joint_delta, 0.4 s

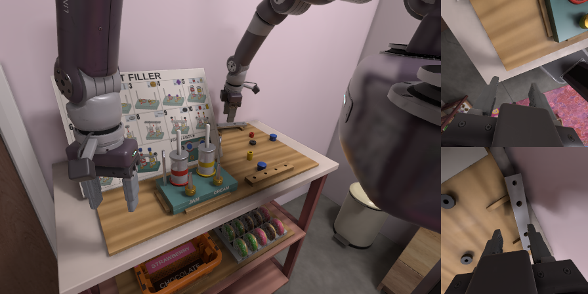R joints 23 81 7 57 -15 22 -56, 563 -427 91, 18 -18 -97, 70 -67 26, 47. L joints 0 44 43 73 0 20 -60, 463 190 133, 1 0 -100, -87 -50 -1, 57. Torso joints 889. Base. Camera 148 371 438, 42 -76 -49, -85 -52 7

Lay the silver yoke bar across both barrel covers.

R520633435353546550400500 B500500500
